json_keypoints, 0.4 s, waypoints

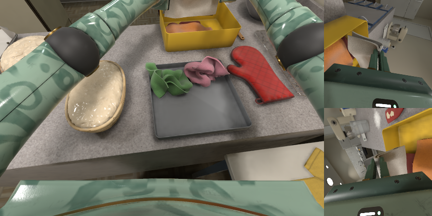R 851 -237 176, 88 3 -47, -47 -2 -88, 12. L 813 -28 181, 90 -27 -35, 34 -10 94, 5. Base. Head 0 60. Camera 149 0 417, 50 0 -87, 0 -100 0
{"right": {"points": [745.4, -240.5, 232.6, 858.7, -236.7, 190.2, 843.9, -237.4, 162.3]}, "left": {"points": [705.7, 3.6, 222.9, 817.6, -29.7, 192.4, 809.2, -27.2, 168.9]}, "base": [0.0, 0.0, 0.000], "head": [0.002, 1.049]}

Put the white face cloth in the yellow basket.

{"right": {"points": [745.8, -241.6, 220.9, 857.7, -237.9, 175.6, 844.5, -238.5, 151.3]}, "left": {"points": [704.4, 1.5, 211.7, 815.9, -31.7, 180.3, 808.4, -29.4, 159.3]}, "base": [0.0, -0.1, 0.000]}
